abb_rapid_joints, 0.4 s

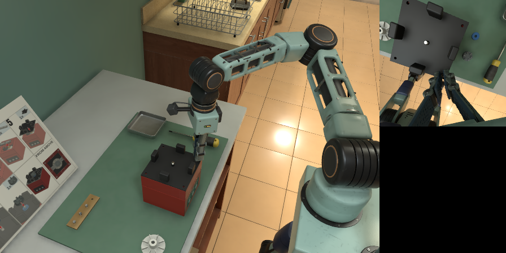R joints 71 74 98 125 -72 87 -162, 405 -52 164, 0 0 -100, 58 -81 0, 7. Torso joints 430. Base. Camera 223 575 855, 24 -70 -67, -93 -36 5
MoveAbsJ [71.4,73.9,98.1,124.7,-72.5,87.3,-161.5], vmax, fine, tool0;
g_MoveTo 7.4;
Set_torso [430.2];
Set_base [0.0,0.0,0.0];

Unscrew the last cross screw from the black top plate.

MoveAbsJ [72.1,68.3,95.2,124.5,-69.2,81.7,-119.8], vmax, fine, tool0;
g_MoveTo 22.4;
